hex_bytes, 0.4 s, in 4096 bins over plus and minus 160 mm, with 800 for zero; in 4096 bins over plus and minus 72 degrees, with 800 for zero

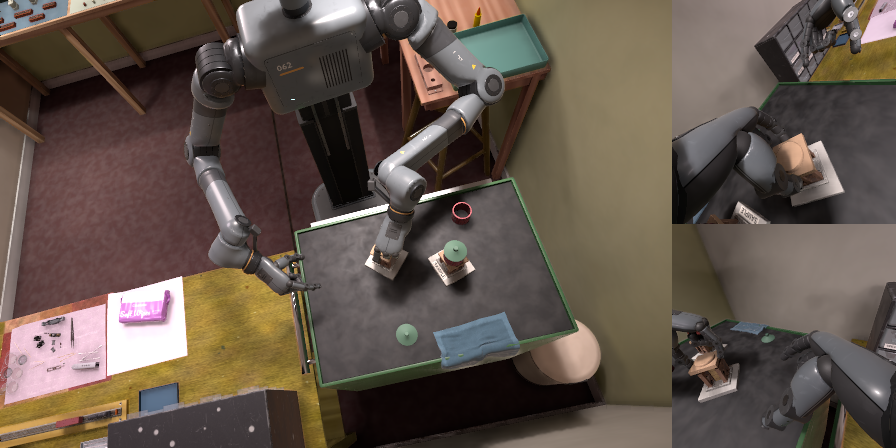R -256 1052 306, 64 71 30, 43 -1 -90, 55, tips 17 -2 124, 28 94 125, 6 44 75, -13 40 67. L -42 1069 367, -5 100 2, 37 0 93, 34, tips 17 -12 124, 27 -80 125, 6 -45 63, -14 -43 56. Base. Camera 1167, -15 91 38, 99 17 0

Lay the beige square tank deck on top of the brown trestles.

8008008008008008006E58008008008008008008008008008008008007F77F180D7FE80081DCC0800800800800800800800800800800800800800800800
